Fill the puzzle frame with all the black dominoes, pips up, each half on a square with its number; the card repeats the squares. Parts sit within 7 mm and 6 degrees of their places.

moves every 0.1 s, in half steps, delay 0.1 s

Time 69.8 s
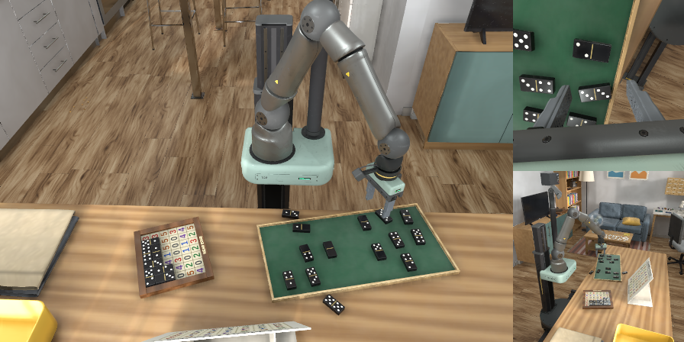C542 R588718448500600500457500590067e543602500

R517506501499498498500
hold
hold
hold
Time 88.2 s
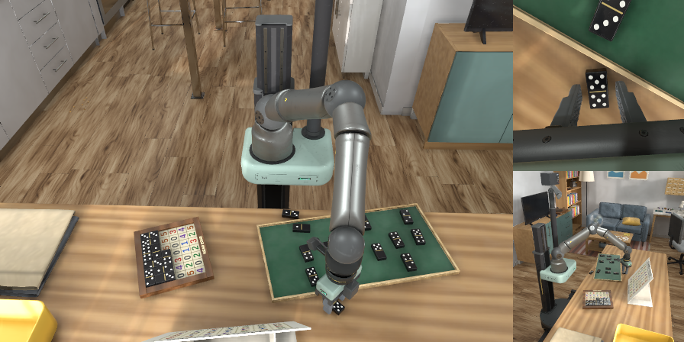C542 R545730379500600500572500569041e553636461

R500500500500500500475
hold
hold
hold
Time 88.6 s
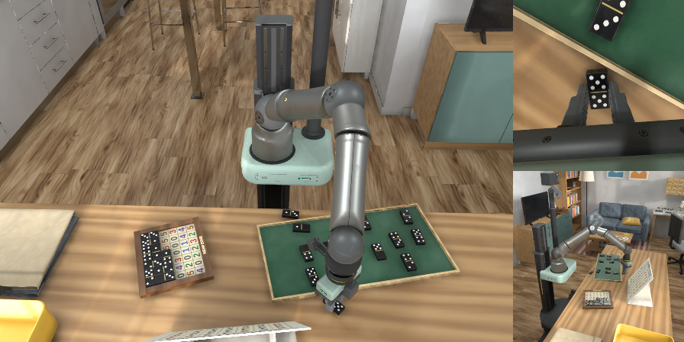C542 R545730379500600500572500569024e553636461

R499496498
R499480498500500500492
R494462501
R473450514500502500500
R446450523500504500500
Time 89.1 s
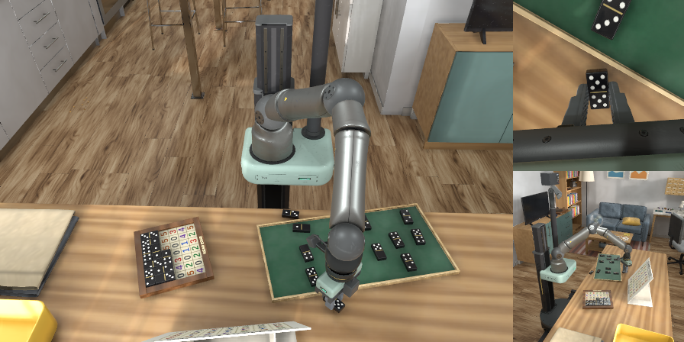C542 R544726379500600500572500569024e552634462

R421466531500508500500
R404486539500510500500
R399496542502512499500
R398498540500514500500
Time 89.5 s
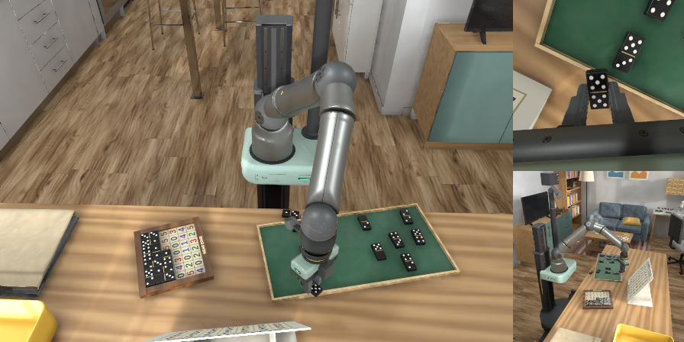C542 R528719385500600500576500565024e546624467

R398500540501514502500
R399500542501512502500
R399500542500512500500
R399498542500514500500
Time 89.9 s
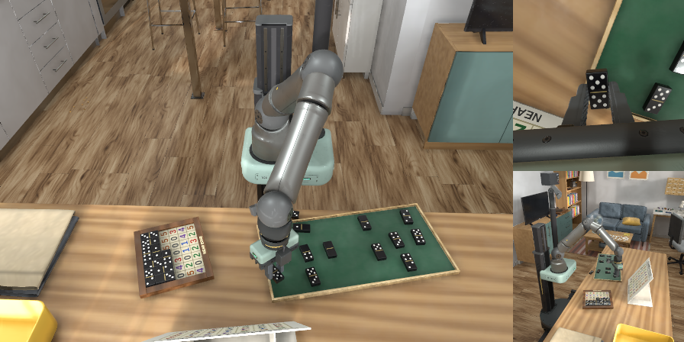C542 R502718396500600500583500556024e535617469

R400498539500514500500
R400500539501512502500e464494494
R399500542501512502500e465496493
R399500542500512500500e458498492
